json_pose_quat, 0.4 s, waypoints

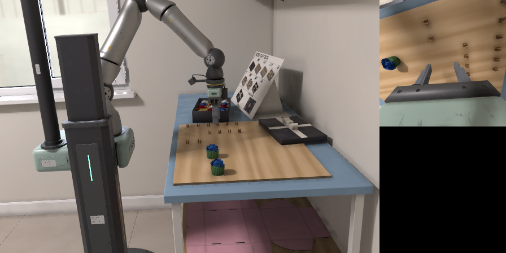R 47 -433 95, 0 0 -100, 99 -16 0, 57. Camera -1297 -344 475, 96 1 -29, -1 -100 -6
{"arm": {"position": [0.047, -0.433, 0.095], "rotation": [0.001, 0.762, 0.648, 0.001], "gripper": 0.057}}

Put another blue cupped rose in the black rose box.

{"arm": {"position": [-0.111, -0.407, 0.084], "rotation": [-0.001, 0.767, 0.642, 0.000]}}
